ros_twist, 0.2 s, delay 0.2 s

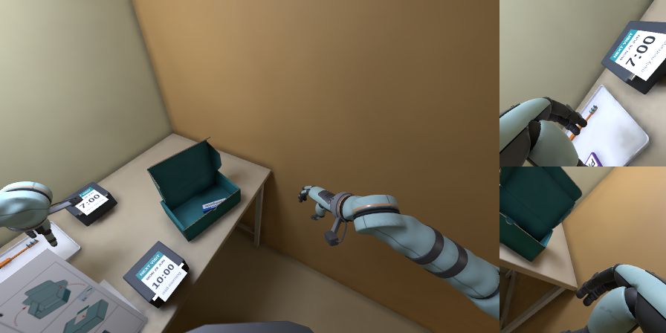R 419 -180 980, 22 9 -97, 89 38 24, 43, tips 12 11 104, 18 67 106, 3 67 106. L 373 544 942, -19 9 -98, -43 -90 0, 60, tips 13 -3 105, 18 -76 106, 3 -75 106. Base. Head -2 40. Camera 111 -2 1440, 72 -3 -69, -3 -100 0

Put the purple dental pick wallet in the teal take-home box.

right_twist: {linear: {x: 0.000, y: 0.000, z: 0.000}, angular: {x: 0.00, y: 0.00, z: 0.00}}
right_gripper: {position: 0.043}
right_thumb: {thumb_x: 0.000, thumb_y: 0.000, thumb_z: 0.000}
right_index: {index_x: 0.000, index_y: 0.000, index_z: 0.000}
right_middle: {middle_x: 0.000, middle_y: 0.000, middle_z: 0.000}
left_twist: {linear: {x: -0.134, y: 0.205, z: -0.105}, angular: {x: -0.02, y: 0.01, z: 0.21}}
left_gripper: {position: 0.060}
left_thumb: {thumb_x: 0.000, thumb_y: 0.000, thumb_z: 0.000}
left_index: {index_x: 0.000, index_y: 0.000, index_z: 0.000}
left_middle: {middle_x: 0.000, middle_y: 0.000, middle_z: 0.000}
cmd_vel: {linear: {x: 0.000, y: 0.000}, angular: {z: 0.00}}
head: {pan: 0.00, tilt: 0.00}
